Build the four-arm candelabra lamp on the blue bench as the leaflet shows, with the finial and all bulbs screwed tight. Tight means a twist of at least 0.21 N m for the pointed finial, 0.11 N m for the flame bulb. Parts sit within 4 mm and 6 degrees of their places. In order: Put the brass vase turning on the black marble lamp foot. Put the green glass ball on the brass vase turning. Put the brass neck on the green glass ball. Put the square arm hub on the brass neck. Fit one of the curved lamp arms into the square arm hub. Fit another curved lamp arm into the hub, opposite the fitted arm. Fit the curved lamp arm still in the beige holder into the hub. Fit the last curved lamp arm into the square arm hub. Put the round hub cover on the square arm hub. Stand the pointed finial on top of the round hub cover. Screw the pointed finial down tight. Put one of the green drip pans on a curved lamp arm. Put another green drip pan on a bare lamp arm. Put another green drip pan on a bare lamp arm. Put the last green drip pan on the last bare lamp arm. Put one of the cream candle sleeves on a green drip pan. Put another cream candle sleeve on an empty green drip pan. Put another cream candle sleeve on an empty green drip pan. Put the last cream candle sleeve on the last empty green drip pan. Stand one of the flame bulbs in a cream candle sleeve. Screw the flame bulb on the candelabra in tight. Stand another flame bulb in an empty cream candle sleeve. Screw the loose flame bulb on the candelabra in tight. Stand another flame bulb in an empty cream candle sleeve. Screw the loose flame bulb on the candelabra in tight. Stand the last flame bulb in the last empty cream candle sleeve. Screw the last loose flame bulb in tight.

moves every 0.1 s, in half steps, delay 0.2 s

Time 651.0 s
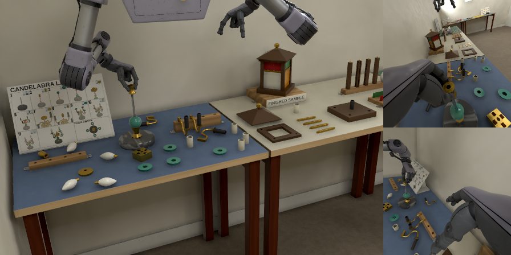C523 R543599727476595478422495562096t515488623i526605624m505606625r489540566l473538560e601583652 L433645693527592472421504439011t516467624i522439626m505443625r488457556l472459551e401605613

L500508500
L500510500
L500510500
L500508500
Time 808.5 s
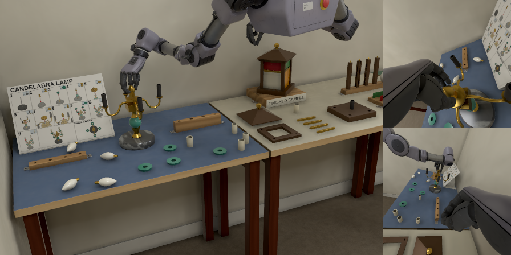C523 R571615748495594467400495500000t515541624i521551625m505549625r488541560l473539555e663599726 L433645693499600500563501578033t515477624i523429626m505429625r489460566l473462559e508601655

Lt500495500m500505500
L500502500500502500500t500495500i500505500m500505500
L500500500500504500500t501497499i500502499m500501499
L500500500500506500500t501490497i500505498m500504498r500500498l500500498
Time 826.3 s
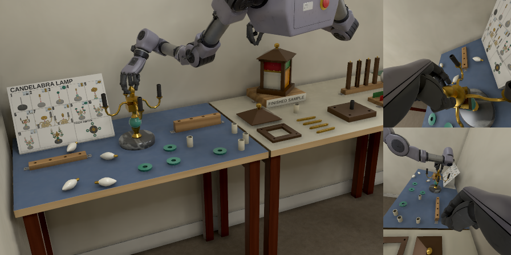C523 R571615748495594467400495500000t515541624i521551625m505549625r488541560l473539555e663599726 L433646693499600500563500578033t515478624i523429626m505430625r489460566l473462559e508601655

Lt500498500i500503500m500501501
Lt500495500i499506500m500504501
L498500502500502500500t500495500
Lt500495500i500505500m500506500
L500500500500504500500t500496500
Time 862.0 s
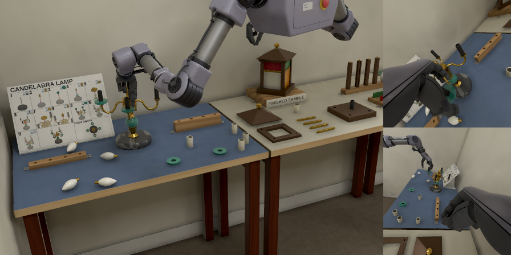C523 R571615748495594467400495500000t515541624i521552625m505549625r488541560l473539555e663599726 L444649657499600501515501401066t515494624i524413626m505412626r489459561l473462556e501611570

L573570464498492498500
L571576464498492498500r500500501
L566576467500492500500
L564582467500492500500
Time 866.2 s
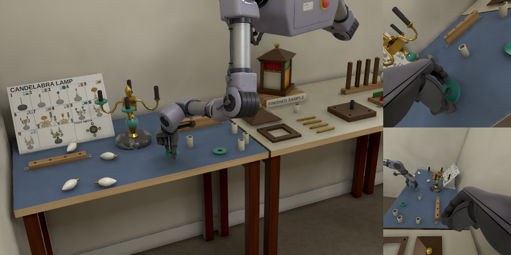C523 R571615748495594467400495500000t515541624i521552625m505549625r488541560l473539555e663599726 L474691642500600500528500404051t515487624i523421625m505421626r488459558l473462553e534619565

L446432506500506498500
L472466504
Lt501489499r500499500l500499499
hold
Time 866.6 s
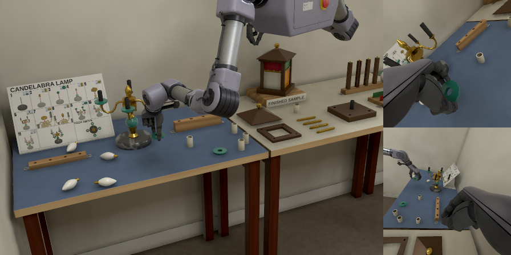C523 R571615748495594467400495500000t515541624i521552625m505549625r488541560l473539555e663599726 L461675643500600500524500403051t515487624i523421625m505421626r488458556l472461551e520614560

hold
B501498500
B503489500
B507476500
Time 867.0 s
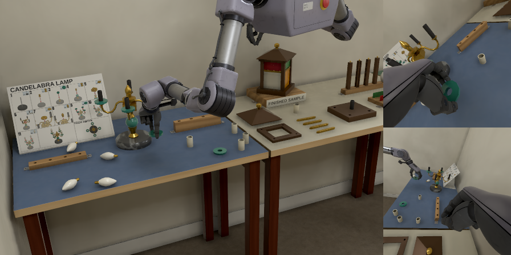C523 R571615748495594467400495500000t515541624i521552625m505549625r488541560l473539555e663599726 L461675643500600500524500403051t515487624i523421625m505421626r488457556l472460551e520614560

B510463501
B513452501
B515444502
B516439502
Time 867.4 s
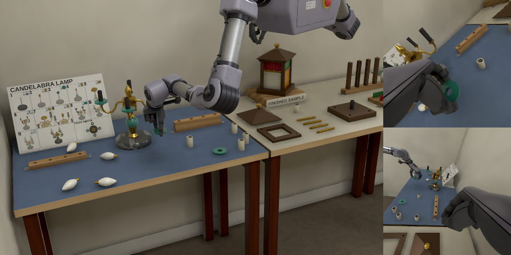C523 R577615757495594467400495500000t515541624i521552625m505549625r488541560l473539555e671599738 L468675652500600500524500403051t515487624i523421625m505421626r488457556l472460551e528614572

B517437502
B516439501
B516441501
B514448501
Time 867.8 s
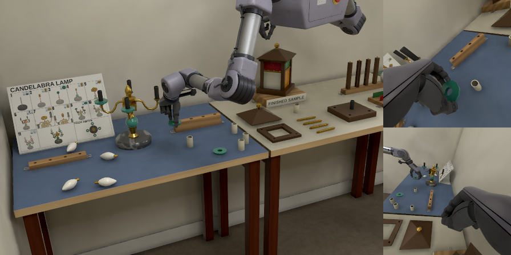C523 R591615779495594467400495500000t515541624i521552625m505549625r488541560l473539555e685599760 L482675673500600500525500403051t515487624i523421625m505421626r488457556l472460551e543614594

B511459501
B508470501
B505483500
hold
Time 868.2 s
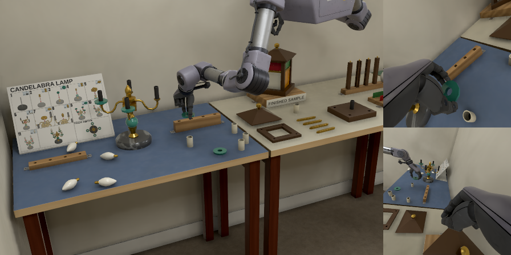C523 R603615797495594467400495499000t515541624i521552625m505549625r488541560l473539555e696599777 L494675691500600500525500403051t515487624i523421625m505421626r488457556l472460551e554614610

hold
hold
hold
hold
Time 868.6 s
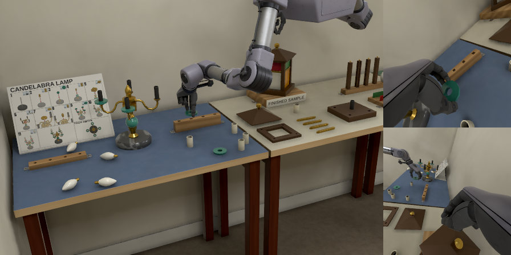C523 R604615799495594467400495499000t515541624i521552625m505549625r488541560l473539555e697599778 L495675693500600500525500403051t515487624i523421625m505421626r488457556l472460551e554614611

hold
L482456501500504500500
L462414505500506500500
L442394506500508502500
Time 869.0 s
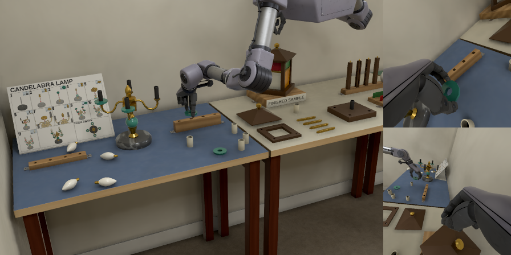C523 R604615799495594467400495499000t515541624i521552625m505549625r488541560l473539555e697599778 L496674693501600500525500403051t515487624i523421625m505421626r488457556l472460551e552613610

L438400507500508500500
L434404507500508500500
L430410507500506500500
L424414508502506500500
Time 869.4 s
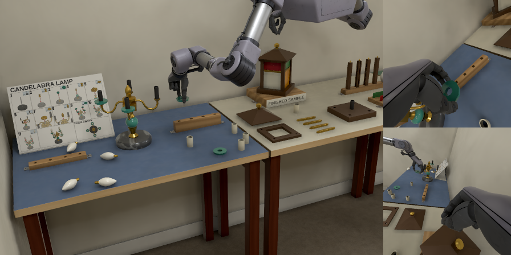C523 R604615799495594467400495499000t515541624i521552625m505549625r488541560l473539555e697599778 L484653695500600500519500402051t515487624i523421625m505421626r488457556l472460551e532599604

L418422508500508500500
L416454506500508500500
L426488508500508500500
L454504506
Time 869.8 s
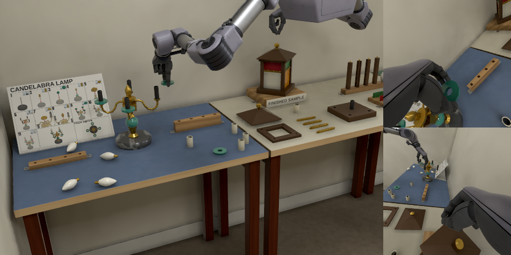C523 R604615799495594467400495499000t515541624i521552625m505549625r488541560l473539555e697599778 L468636696499600500514500401051t515487624i523421625m505421626r488457556l472460551e518589608

hold
hold
hold
L500518500
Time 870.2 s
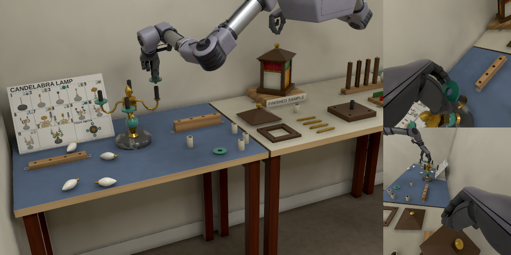C523 R604615799495594467400495499000t515541624i521552625m505549625r488541560l473539555e697599778 L460636697500600500511500401051t515487624i523421625m505421626r488457556l472460551e517593614

L500532500
L502530500502500498500
L500514500
L498508500500500500500
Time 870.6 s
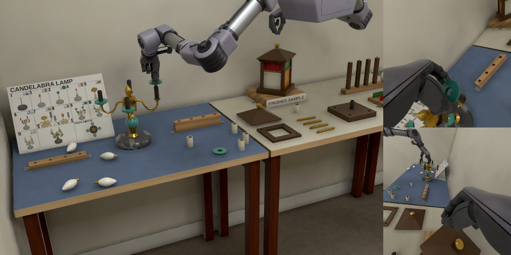C523 R604615799495594467400495499000t515541624i521552625m505549625r488541560l473539555e697599778 L460641697500600500511500401051t515487624i523421625m505421626r488457556l472460551e518595616

L500506502
L500508500
L500508498
L500510500
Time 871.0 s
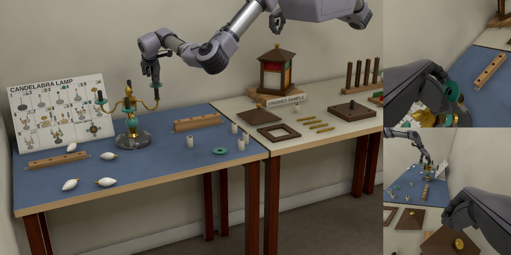C523 R604615799495594467400495499000t515541624i521552625m505549625r488541560l473539555e697599778 L460643697500600501511501401051t515487624i523421625m505421626r488457556l472460551e519596616

L500510500
L500510500
L500508500t502489499
hold
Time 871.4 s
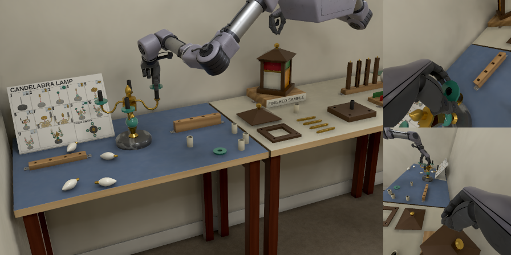C523 R604615799495594467400495499000t515541624i521552625m505549625r488541560l473539555e697599778 L460645697500600501511501401051t515487624i523421625m505421626r488457556l472460551e520598617

hold
L500500500
hold
L500506500
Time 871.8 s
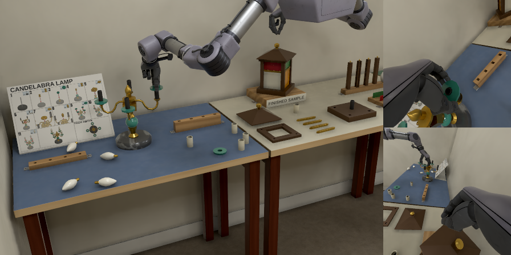C523 R604615799495594467400495499000t515541624i521552625m505549625r488541560l473539555e697599778 L460646697500600501511501401051t516487624i523421625m505421626r488457556l472460551e520598618

L500532500
L500558500500500502500
L500554502
L500532500
